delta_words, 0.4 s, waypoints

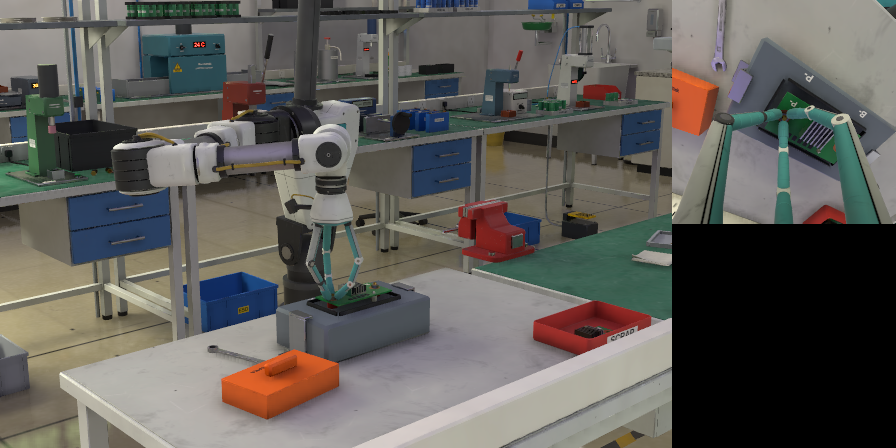R -13 563 1762, 0 100 0, 74 0 67, 9, tips 0 -10 200, 9 6 199, -10 5 199. Base. Camera 671, 0 23 97, 100 1 0

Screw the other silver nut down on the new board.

R right 1 down 1 cw 1 open 6t500496500i501504500m497501500 B500500500
